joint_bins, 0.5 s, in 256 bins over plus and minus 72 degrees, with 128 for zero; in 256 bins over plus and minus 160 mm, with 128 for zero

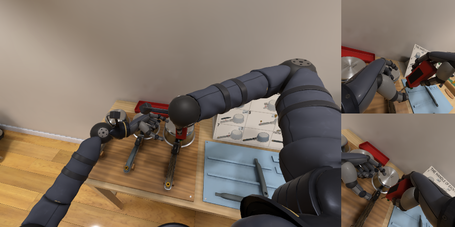R joints 93 48 -96 138 57 -107 121, 417 -196 1011, -1 -1 -100, 83 -56 0, 36, tips 14 27 124, 21 78 125, 4 78 125, -13 75 121, -27 87 110. L joints 36 13 -46 92 83 -51 28, 462 -143 982, -53 -76 -38, -82 57 0, 52, tips 15 -1 124, 16 -92 125, 6 -44 74, -10 -40 66, -22 -39 60. Torso joints 722. Base. Head -23 46. Camera 125 -32 1434, 64 -27 -72, -39 -92 0

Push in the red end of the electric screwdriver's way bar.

128 128 128 128 128 128 128 55 129 128 128 128 128 128 128 128 128 128 128 128 128 128 128 126 126 126 129 124 130 130 138 128 128 128 128 128 128 128 128 128 128 128 128 128 128 128 128 128 128 128 128 128
